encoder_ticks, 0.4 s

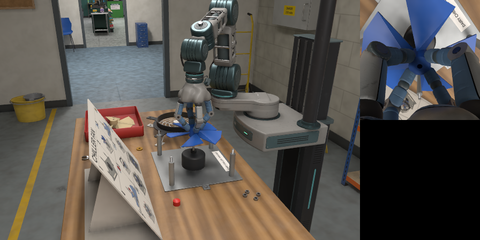R joints 19 -69 4 113 0 63 -40, 427 196 159, 0 0 -100, 0 100 0, 26, tips 0 -23 155, 23 0 156, 0 22 156, -23 0 156. Torso joints 597. Base. Camera 723 1159 597, -23 -90 -38, -97 25 -1
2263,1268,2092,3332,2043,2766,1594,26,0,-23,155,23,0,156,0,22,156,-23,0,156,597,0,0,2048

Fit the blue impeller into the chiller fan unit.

2263,1270,2098,3333,2045,2760,1592,12,0,2,139,-19,0,127,0,-19,126,17,0,127,597,0,0,2048
